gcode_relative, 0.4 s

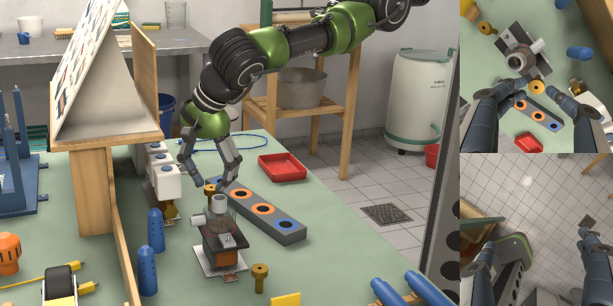R 327 -441 172, 16 -7 -99, -24 -97 3, 126, tips 0 -75 146, 12 74 147, -12 74 147. L 396 584 136, -8 1 -100, 99 -14 -8, 29, tips 0 24 145, 12 -23 146, -12 -23 146. Base. Camera 121 1376 548, 27 -88 -39, -96 -29 1

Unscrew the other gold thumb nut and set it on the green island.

T2 G91 G1 X-0.3 Y-1.0 Z-0.1 A0.0 B-0.3 C-37.2 S29.0
